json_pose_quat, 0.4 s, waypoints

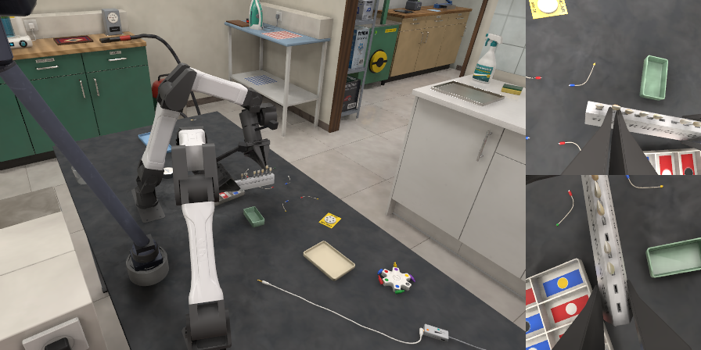R 313 161 84, 52 -1 -86, -3 -100 -1, 27. L 418 163 124, -3 -60 -80, -100 2 3, 4. Camera -62 -728 727, 40 75 -53, 89 -45 3
{"right": {"position": [0.313, 0.161, 0.084], "rotation": [0.001, -0.963, 0.013, -0.269], "gripper": 0.027}, "left": {"position": [0.418, 0.163, 0.124], "rotation": [0.236, 0.667, -0.673, 0.214], "gripper": 0.004}}

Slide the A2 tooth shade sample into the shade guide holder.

{"right": {"gripper": 0.022}, "left": {"position": [0.418, 0.163, 0.121], "gripper": 0.003}}
